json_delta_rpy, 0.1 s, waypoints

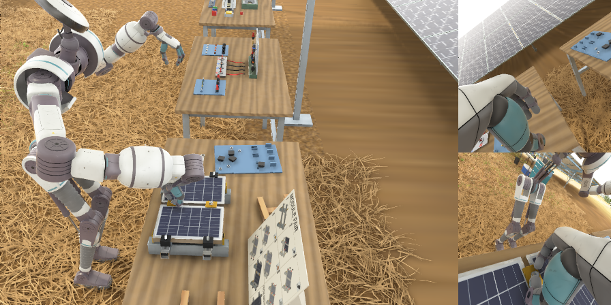R 576 -458 115, 2 1 -100, -66 76 -1, 5, tips 24 40 133, 27 77 136, 8 54 92. L 444 524 290, 0 1 -100, -100 0 0, 40, tips 21 -28 153, 33 -89 155, 9 -88 155. Base. Camera 807 -1739 1232, -1 83 -56, 100 3 2

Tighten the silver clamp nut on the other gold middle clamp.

{"right": {"position": {"x": -1.1, "y": -0.6, "z": -0.4}, "rotation": {"roll": -0.7, "pitch": 1.1, "yaw": 16.8}, "grip": 0.00, "thumb": {"thumb_x": 0.0, "thumb_y": 5.0, "thumb_z": 0.0}, "index": {"index_x": 0.0, "index_y": -6.0, "index_z": -1.0}, "middle": {"middle_x": 0.0, "middle_y": 0.1, "middle_z": 0.2}}, "left": {"position": {"x": 0.7, "y": -0.3, "z": 0.3}, "rotation": {"roll": -0.1, "pitch": -0.1, "yaw": 0.0}, "grip": 0.33, "thumb": {"thumb_x": 0.1, "thumb_y": -0.1, "thumb_z": 0.0}, "index": {"index_x": 0.9, "index_y": -0.6, "index_z": 0.0}}, "base": {"forward": 0.0, "left": -0.1, "turn_left": 0.0}}
